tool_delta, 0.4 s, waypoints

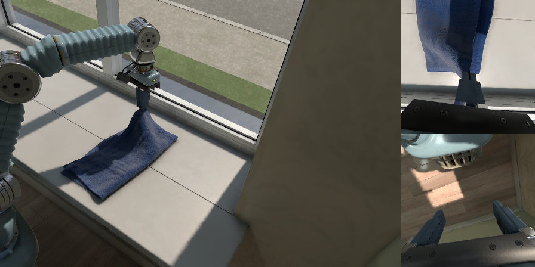R -331 500 153, 0 100 0, 65 0 76, 94. L -114 537 744, -1 100 0, -78 0 63, 2. Camera 1311, 8 65 76, 99 -13 0

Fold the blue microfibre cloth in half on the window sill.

R500500500500500500500 L490528559500500488498
